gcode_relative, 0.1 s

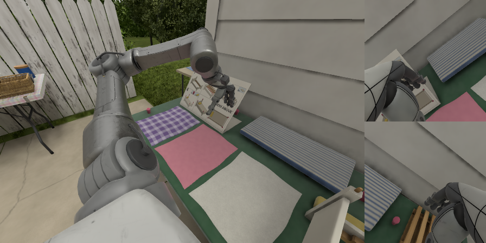R 662 -174 257, 0 0 -100, 100 0 0, 104, tips 9 -10 133, 25 112 135, 7 113 135, -11 113 131. L 493 352 233, 0 0 -100, -100 0 0, 104, tips 9 10 133, 25 -112 135, 6 -113 135, -11 -113 131. Base. Head 55 38. Camera 104 72 519, 45 64 -62, 82 -57 0

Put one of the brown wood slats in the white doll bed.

T1 G91 G1 X-0.1 Y-1.3 Z-0.2 A0.1 B0.0 C0.0 S103.7
T2 G91 G1 X0.0 Y-1.3 Z0.5 A0.1 B0.0 C0.0 S103.7
M100 (base) 2.8 -6.9 0.7
